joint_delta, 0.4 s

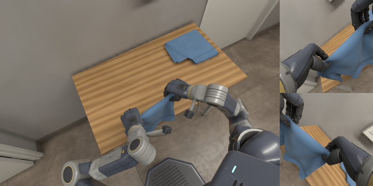R joints 49 54 -47 132 51 -99 28, 426 -149 1088, 21 13 -97, 91 32 24, 4, tips 17 33 124, 21 54 125, 3 50 126, -13 48 122, -28 49 109. L joints 21 72 -65 128 35 -109 69, 415 29 1087, 23 -9 -97, -96 16 -25, 3, tips 16 -33 124, 20 -52 126, 5 -50 127, -13 -47 122, -27 -49 109. Torso joints 587. Base. Camera 182 91 1794, 42 -18 -89, -51 -86 -7

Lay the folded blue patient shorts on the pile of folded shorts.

R504497501496502503494496t501523491i499488495m502491495r500499500l500500500 L497500499496499501500497t501477491i500513494m500510494r501500500l499500500 B509479496
